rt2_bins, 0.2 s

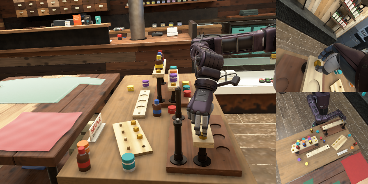R 338 245 134, 1 -1 -100, 18 98 -1, 22, tips 13 20 104, 20 54 105, 4 56 105, -9 36 47, -18 35 42. Base. Camera 297 849 477, 34 -87 -34, -94 -34 -7

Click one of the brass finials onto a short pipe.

0 132 122 152 129 128 123 111 128 126 128 128 133 128 128 132 128 128 127 131 128 127 130 128 128 128
